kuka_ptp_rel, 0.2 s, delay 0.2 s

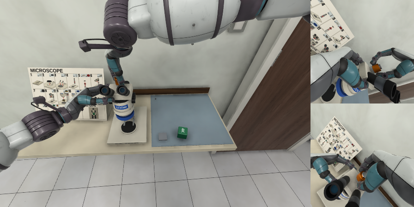R joints 142 22 -105 108 71 -63 71, 711 119 1053, 0 -2 -100, 93 37 0, 34, tips 20 30 154, 34 84 154, 9 84 154. L joints 59 69 -47 120 33 -1 129, 683 165 998, 16 -99 0, -98 -16 13, 74, tips 19 -20 156, 33 -111 157, 9 -118 154. Torso joints 398. Base. Head -3 43. Camera 231 -5 1354, 73 -4 -68, -5 -100 0

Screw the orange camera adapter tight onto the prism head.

R: PTP_REL {A1 -2.61, A2 1.21, A3 2.36, A4 -3.17, A5 10.65, A6 3.67, A7 -22.74}
R: GRIP(34.0)
R: SET_thumb({thumb_x 1.2, thumb_y 1.0, thumb_z -1.0})
R: SET_middle({middle_x 0.0, middle_y 1.4, middle_z 0.1})
L: PTP_REL {A1 -0.19, A2 -0.02, A3 0.12, A4 0.02, A5 -0.04, A6 0.01, A7 -0.03}
L: GRIP(59.6)
